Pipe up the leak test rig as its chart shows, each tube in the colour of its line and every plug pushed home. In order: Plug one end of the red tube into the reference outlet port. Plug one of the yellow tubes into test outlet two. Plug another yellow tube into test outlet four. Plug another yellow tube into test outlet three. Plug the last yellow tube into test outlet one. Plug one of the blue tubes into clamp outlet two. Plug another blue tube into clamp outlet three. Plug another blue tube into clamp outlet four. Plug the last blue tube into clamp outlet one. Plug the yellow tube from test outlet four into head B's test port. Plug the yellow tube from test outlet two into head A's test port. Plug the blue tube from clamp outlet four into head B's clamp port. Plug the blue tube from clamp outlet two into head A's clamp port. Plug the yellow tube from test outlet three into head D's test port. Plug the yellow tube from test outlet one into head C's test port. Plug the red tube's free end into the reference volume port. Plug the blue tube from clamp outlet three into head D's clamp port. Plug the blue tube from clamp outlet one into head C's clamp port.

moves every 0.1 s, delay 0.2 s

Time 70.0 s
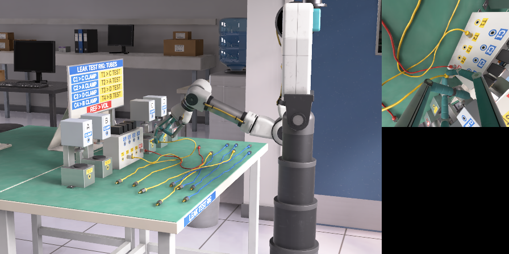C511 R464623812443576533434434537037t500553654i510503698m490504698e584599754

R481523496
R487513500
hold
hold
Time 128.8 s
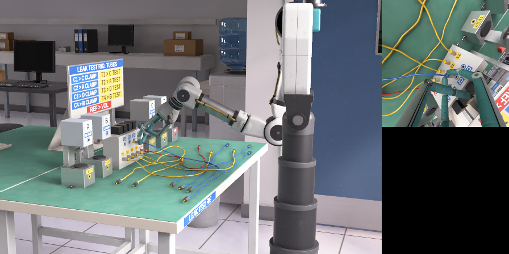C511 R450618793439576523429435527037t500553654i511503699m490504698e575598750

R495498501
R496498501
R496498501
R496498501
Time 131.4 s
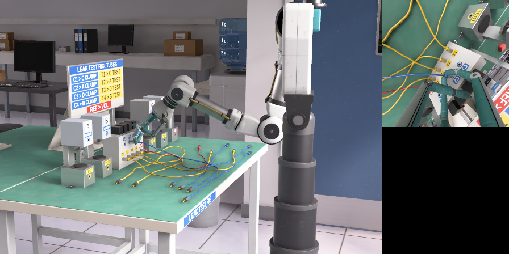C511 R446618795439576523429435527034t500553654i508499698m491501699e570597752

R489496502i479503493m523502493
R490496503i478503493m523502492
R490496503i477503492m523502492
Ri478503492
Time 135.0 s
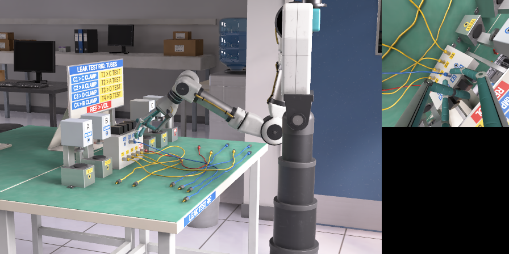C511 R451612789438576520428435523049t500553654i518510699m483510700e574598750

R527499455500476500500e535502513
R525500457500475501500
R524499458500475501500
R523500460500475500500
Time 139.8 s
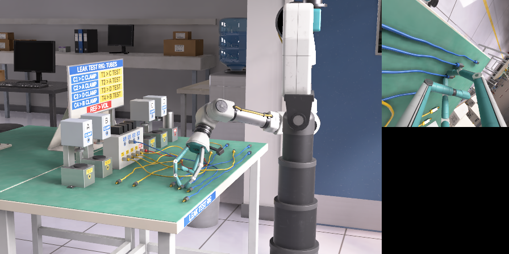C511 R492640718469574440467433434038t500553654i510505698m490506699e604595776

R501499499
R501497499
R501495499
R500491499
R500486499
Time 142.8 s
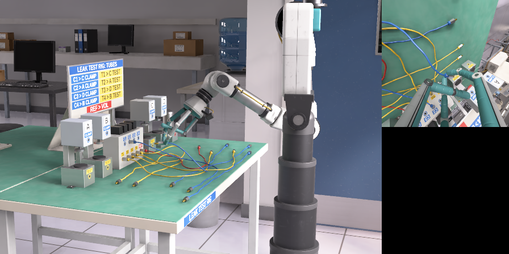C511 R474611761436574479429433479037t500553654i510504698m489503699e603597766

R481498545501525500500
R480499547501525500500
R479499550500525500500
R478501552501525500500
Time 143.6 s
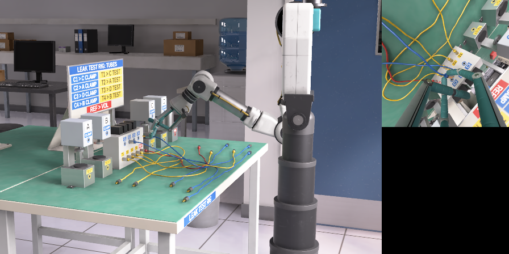C511 R460613796435574517428433519037t500553654i510504698m489503699e586599757

R487510508
hold
R498501500500500500500
hold
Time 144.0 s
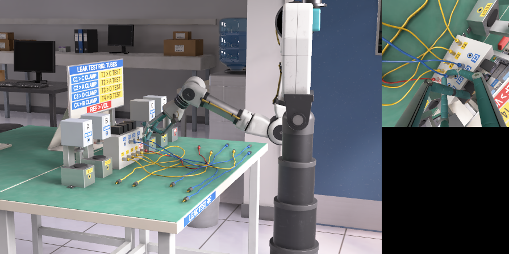C511 R454618802436574523430433525037t500553654i510504698m489503699e579598756

hold
hold
R498498500
R496498501
R494498501
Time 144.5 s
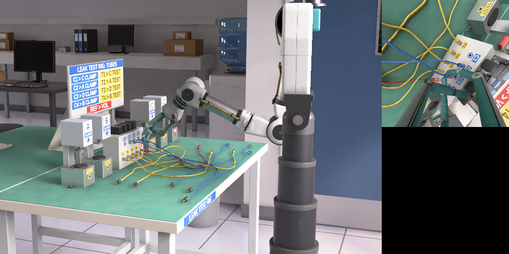C511 R454619802437574522430433525037t500553654i510504698m489503699e579598756

R494498501
R495498501
R496498501
R497498501
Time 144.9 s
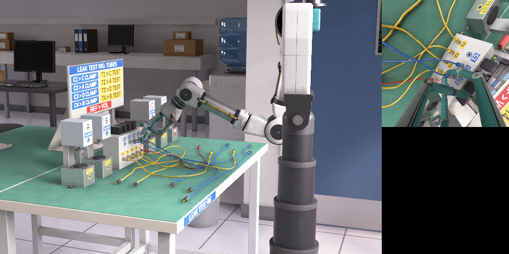C511 R452618803437574522430433525037t500553654i510504698m489503699e577598757

R497498501
R497497501
R496497500
R497498500
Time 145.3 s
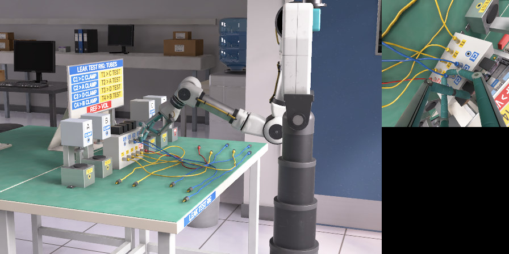C511 R450618803437574522430433525037t500553654i510502698m490502699e576598758

hold
hold
hold
Ri485499497m517499495
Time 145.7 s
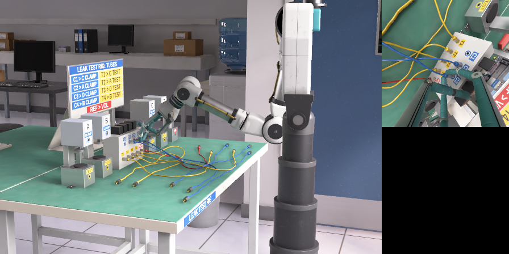C511 R450618804437574522430433525036t500553654i510501698m490501699e575598758

Ri483502497m522501493
Ri481505497m523502492
Ri479504495m523502492
Ri477502492m523502492
Rm523502492
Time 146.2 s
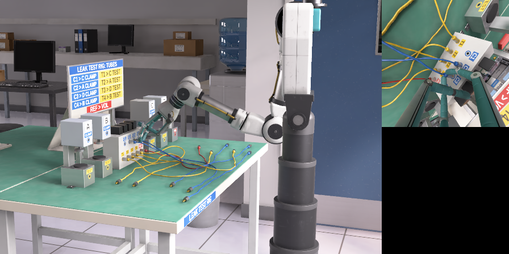C511 R450618804437574522430433525035t500553654i510501699m492501698e575598758

hold
hold
hold
R498497499
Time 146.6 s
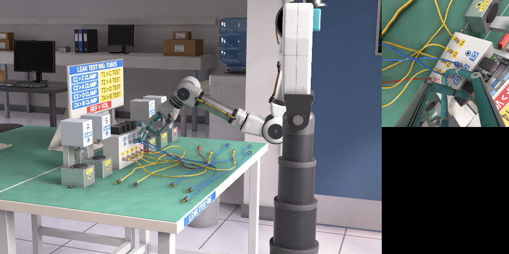C511 R450618804437574522430433525035t500553654i510501699m491501698e575598758

R498496499
R496495500
R493495501
R491496502
R490496503
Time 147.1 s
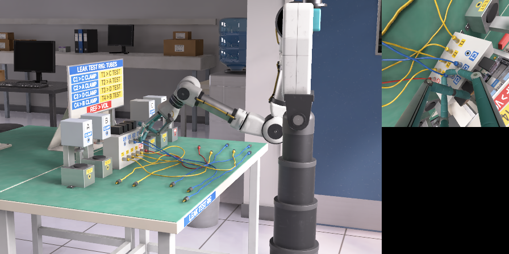C511 R450618804437574522430433525035t500553654i509501698m491501698e575598758

R489496503i489500498m510500498
R488496504i482502496m517502496
R488496504i480505496m521504495
R489496503i480504496m521503494
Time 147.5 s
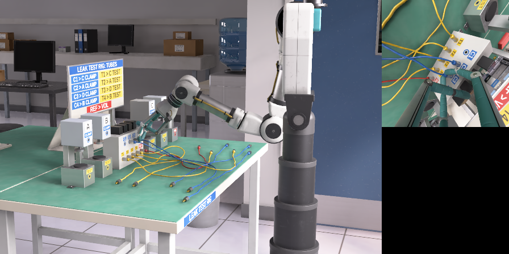C511 R448617804437575522430433525035t500553654i509497697m492497697e572597759

Ri479504495m522503493
Ri478503494m523502492
hold
hold
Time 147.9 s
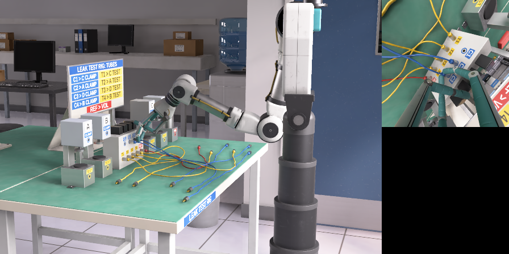C511 R446617805437575522430433525038t500553654i509492697m492492697e570597760

hold
R499500500
R502500499
R504501498
R506501497
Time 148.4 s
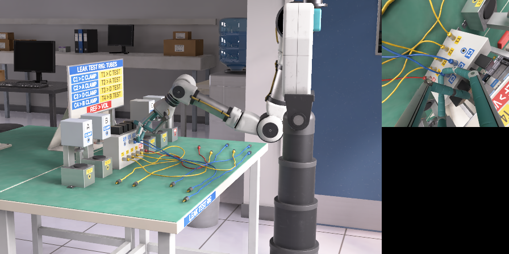C511 R446617805437574522430433525039t500553654i509492697m492491697e570597760

R505501497
hold
hold
hold
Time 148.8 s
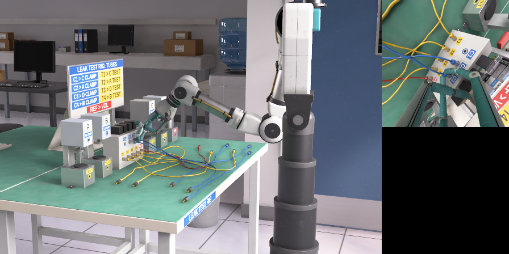C511 R447617805437574522430433525036t500553654i510497699m491497698e572597759

Ri510505500m491505500
Ri508504498m493504498
Rm493503498
Ri508506500m490507500
Ri502506502m495507502
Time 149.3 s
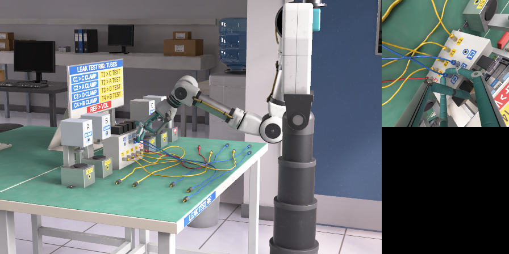C511 R447618804437574522430433525041t500553654i515501698m487500697e573597759

Ri500506502m499507503
Ri497503501
Ri498502501m503501501
Rm502501500
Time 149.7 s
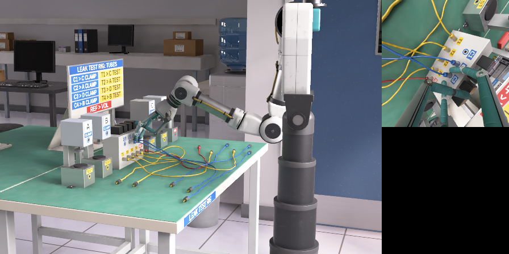C511 R447618804437574522430433525051t500553654i520508699m480508698e573597759

hold
hold
R510490497
R522482497500501500500
R538478503500505500500e519504491
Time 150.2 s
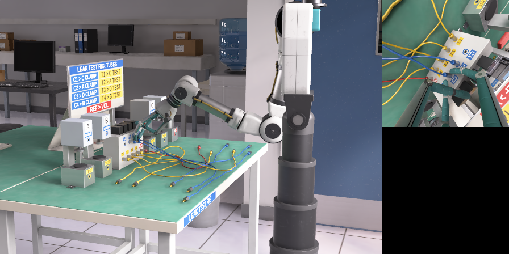C511 R447617804437574522430433525049t500553654i518510700m483510699e573597759

R550480511500510500500
R557486520500515500500
R559492527500519500500
R559496530500522500500
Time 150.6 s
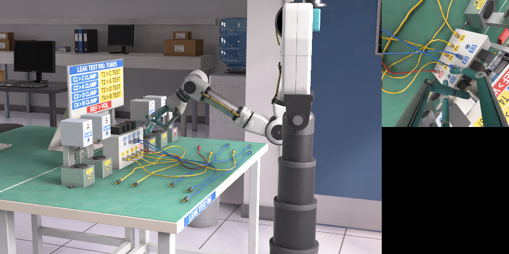C511 R457612806437574525432433528049t500553654i518510700m483510699e578598756

R557499532500524499500
R555499531500525499500
R553500530501525499500
R551499529501525500500
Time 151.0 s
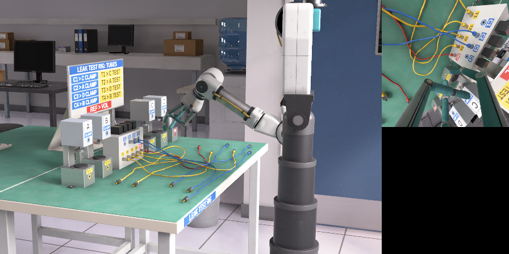C511 R479610818446574540441433545049t500553654i518510700m483510699e587599750

R550500528501525500500
R548499527500525500500
R547499527500525499500
R547499527500525499500
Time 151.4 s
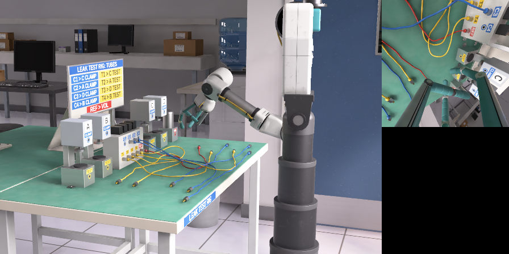C511 R497611829459574553456433560049t500553654i518510700m483510699e591599743

R547499528501525499500
R546500528501525499500e494500498
R546499528501525499500e493500502
R547499528500525500500e491501505
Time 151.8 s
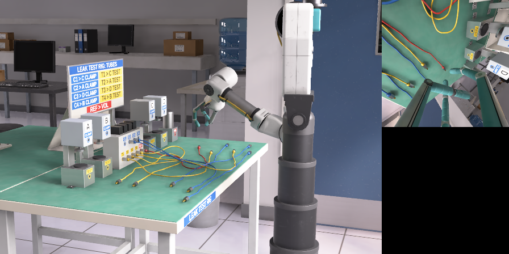C511 R513611839476574562474433570049t500553654i518510700m483510699e589598739

R547499529500524500500
R548500529500524500500
R549500531501525499500
R551502532500525499500
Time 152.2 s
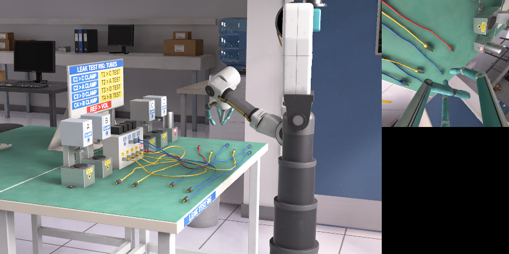C511 R529611849494575566494433574049t500553654i518510700m483510699e587598740

R553505533500525499500
R551516532500524500500e495501519
R546528529501523500500e499500516
R536538523501520500500
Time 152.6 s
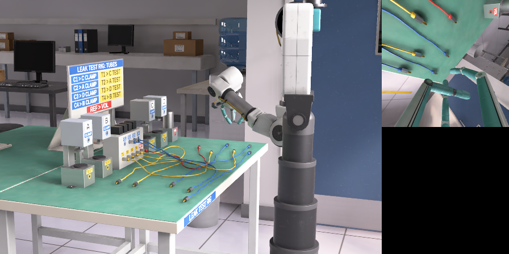C511 R547613860513575565515433573049t500553654i518510700m483510699e583599745

R526543516501516500500
R516539509500511500500
R509531504
R505519501
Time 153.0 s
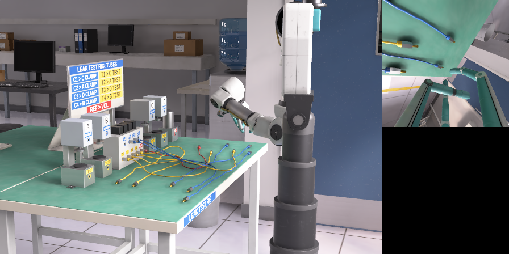C511 R559625868527574561530433568049t500553654i518510700m483510699e582599748

hold
hold
hold
hold
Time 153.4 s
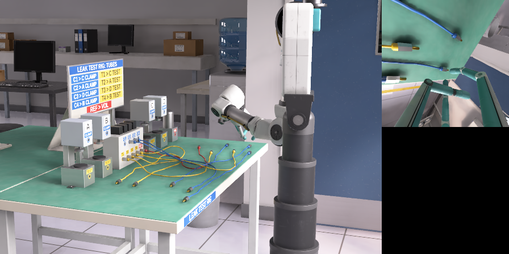C511 R561632868529575560533433567049t500553654i518510700m483510699e582599748

R500509499
R500519499501501500500
R500524499
R500521499
R500512499
